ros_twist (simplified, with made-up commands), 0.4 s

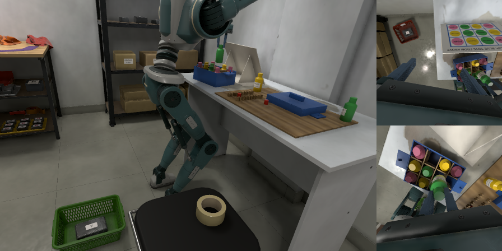R 311 91 978, -1 1 -100, 77 -64 -1, 25. L 482 351 1108, 1 0 -100, -26 -97 0, 110. Base. Camera -477 -1136 1119, 40 81 -43, 91 -41 7

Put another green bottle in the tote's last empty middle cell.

right_twist: {linear: {x: -0.002, y: 0.003, z: -0.033}, angular: {x: -0.01, y: 0.01, z: -0.01}}
right_gripper: {position: 0.017}
left_twist: {linear: {x: 0.000, y: 0.000, z: 0.000}, angular: {x: 0.00, y: 0.00, z: 0.00}}
left_gripper: {position: 0.110}
cmd_vel: {linear: {x: 0.000, y: 0.000}, angular: {z: 0.000}}
